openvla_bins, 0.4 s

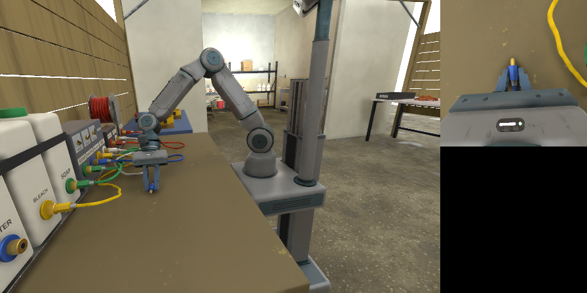R -230 136 672, 12 96 -25, -98 8 -16, 21. Base. Camera 350, -3 -95 -32

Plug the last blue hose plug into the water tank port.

126 101 107 129 151 132 2 128 128 128
